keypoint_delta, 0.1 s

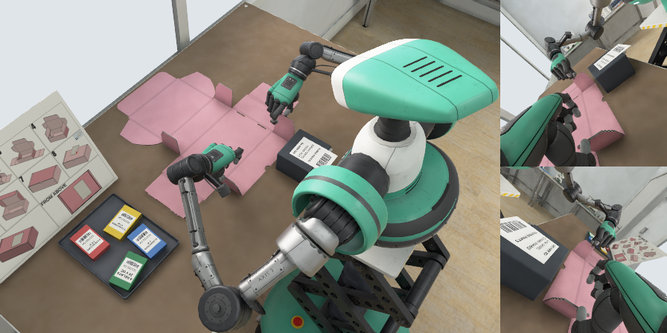R 120 1091 977, -17 96 -22, -58 -28 -76, 25, tips 15 21 105, 16 78 107, 6 44 74, -10 40 66, -21 39 59. L -28 1092 785, 15 97 21, -59 26 -77, 24, tips 15 -22 104, 16 -78 108, 6 -44 75, -10 -40 66, -21 -39 60. Base. Camera 1164, 2 80 59, 100 -3 0

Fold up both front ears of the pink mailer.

R485500483502500501497497495t501498501i500501501m500500500r500500500l500500500 L512501519499500498504497504t500505502m500501499r500500500l500500500 B500500500
